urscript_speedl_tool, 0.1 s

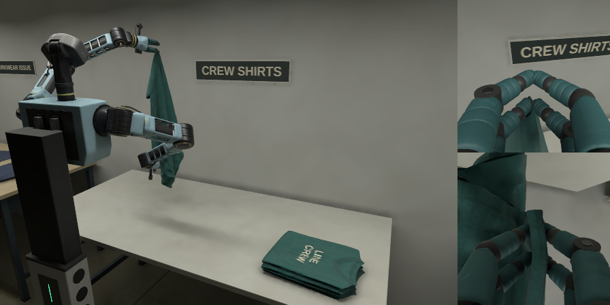R -415 592 1709, -4 41 91, -100 0 -4, 0, tips 18 -4 131, 19 10 133, -19 8 132, -19 -7 132. L -367 -16 1760, 61 21 76, 78 0 -62, 0, tips 19 4 131, 19 -4 133, -19 -7 133, -19 5 132. Base. Camera 865, 0 30 95, 100 2 0

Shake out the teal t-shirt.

speedl(in_tool([-0.052, -0.009, 0.012, -0.07, -0.07, -0.07]), a=5) # right
rq_move(255) # right
set_thumb([0.000, 0.000, 0.000]) # right
set_index([0.000, 0.000, 0.000]) # right
set_middle([0.000, 0.000, 0.000]) # right
set_ring([0.000, 0.000, 0.000]) # right
speedl(in_tool([-0.012, -0.040, -0.018, 0.07, 0.01, -0.10]), a=5) # left
rq_move(255) # left
set_thumb([0.000, 0.000, 0.000]) # left
set_index([0.000, 0.000, 0.000]) # left
set_middle([0.000, 0.000, 0.000]) # left
set_ring([0.000, 0.000, 0.000]) # left
set_base([0.000, 0.000, 0.00])
